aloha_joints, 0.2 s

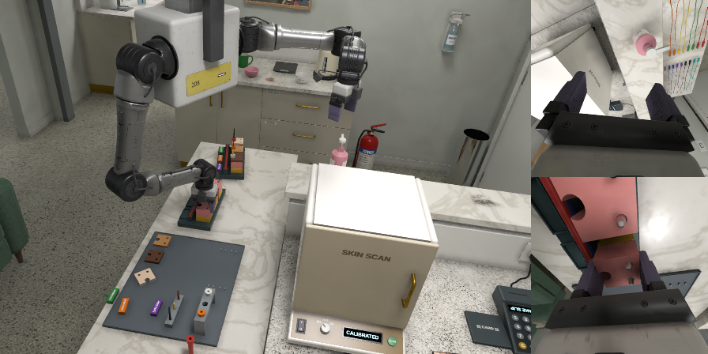R joints 0 20 -84 100 2 -80 145, 78 -22 78, 0 0 -100, 87 49 0, 54. L joints 87 47 -81 112 91 -97 65, 485 209 560, 0 0 -100, 0 100 0, 94. Torso joints 663. Base. Camera 1034 -961 1134, -48 68 -56, 78 62 7
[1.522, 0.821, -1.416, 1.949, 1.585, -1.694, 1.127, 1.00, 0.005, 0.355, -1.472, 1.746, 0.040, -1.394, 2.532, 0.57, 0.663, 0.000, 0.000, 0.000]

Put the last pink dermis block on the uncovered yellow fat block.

[1.522, 0.821, -1.416, 1.950, 1.585, -1.694, 1.127, 1.00, 0.005, 0.355, -1.472, 1.746, 0.039, -1.394, 2.533, 0.73, 0.663, 0.000, 0.000, 0.000]
